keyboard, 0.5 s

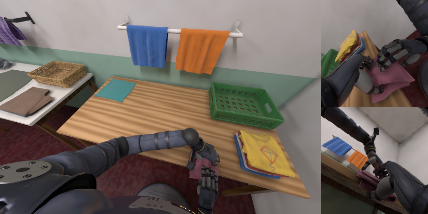R 212 627 120, 17 14 97, 3 -99 14, 61, tips 15 9 125, 21 85 126, 4 85 125, -12 85 122, -28 86 109. L 227 605 166, 4 100 2, -96 3 28, 73, tips 15 -3 124, 21 -91 125, 4 -91 125, -13 -91 122, -28 -93 108. Base. Head 14 48. Camera 629, 0 74 67, 100 0 0

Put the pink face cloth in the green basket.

R> a2 r4 s10 x14 thumb 0 5 0 index 0 -8 0 middle 0 -7 0 ring 0 -7 0 little 0 -6 0 L> x1 thumb 1 -1 0
